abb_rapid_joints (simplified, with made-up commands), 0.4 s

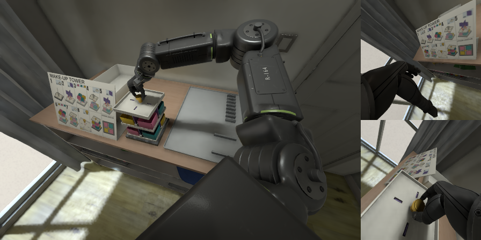R joints 118 47 -119 102 89 -47 32, 571 -168 241, -3 -1 -100, 90 43 -3, 15, tips 12 20 104, 12 59 105, 6 37 57, -8 34 51, -17 33 47. L joints -24 127 30 118 89 -50 56, 504 264 305, 0 0 -100, -100 0 0, 81, tips 13 10 103, 18 -89 104, 3 -90 105, -11 -90 102, -24 -88 86. Torso joints 755. Base. Head -38 49. Camera 115 -48 582, 52 -40 -76, -61 -79 0
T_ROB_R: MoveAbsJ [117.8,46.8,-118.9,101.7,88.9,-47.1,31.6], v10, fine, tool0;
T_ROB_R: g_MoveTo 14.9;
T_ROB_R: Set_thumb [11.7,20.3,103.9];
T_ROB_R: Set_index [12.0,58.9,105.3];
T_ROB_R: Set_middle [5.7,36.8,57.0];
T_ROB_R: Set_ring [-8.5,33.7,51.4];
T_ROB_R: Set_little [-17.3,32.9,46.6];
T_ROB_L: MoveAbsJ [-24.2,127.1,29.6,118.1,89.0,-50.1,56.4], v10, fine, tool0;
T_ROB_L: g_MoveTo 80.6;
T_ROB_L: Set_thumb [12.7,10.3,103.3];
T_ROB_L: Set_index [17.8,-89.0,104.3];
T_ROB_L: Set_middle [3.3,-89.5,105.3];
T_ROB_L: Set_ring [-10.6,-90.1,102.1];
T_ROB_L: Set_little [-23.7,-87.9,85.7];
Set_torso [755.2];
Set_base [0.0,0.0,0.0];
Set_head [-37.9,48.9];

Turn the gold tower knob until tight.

T_ROB_R: MoveAbsJ [120.3,31.8,-121.8,101.3,75.5,-76.9,102.9], v150, fine, tool0;
T_ROB_R: g_MoveTo 0.0;
T_ROB_R: Set_thumb [14.4,35.7,99.6];
T_ROB_R: Set_index [15.0,38.5,99.4];
T_ROB_R: Set_middle [5.7,36.8,53.8];
T_ROB_R: Set_ring [-8.4,34.6,48.6];
T_ROB_R: Set_little [-17.8,34.0,43.7];
Set_head [-37.8,48.9];
